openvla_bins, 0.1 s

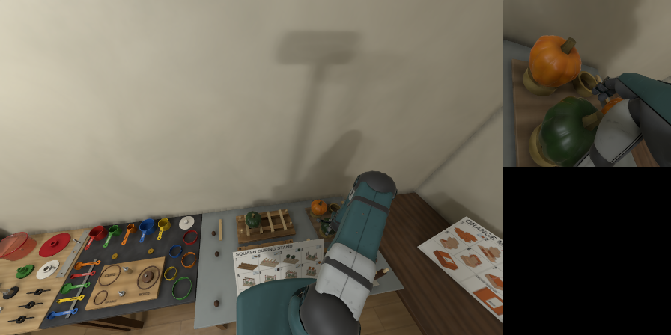R 465 335 989, 3 71 71, 58 -59 56, 96, tips 15 -24 116, 22 118 117, 4 118 118. Base. Camera 1033, 0 -73 -68

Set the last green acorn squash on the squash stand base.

127 134 132 128 128 128 255 128 128 128 128 128 128 128 128 128 128 128 128
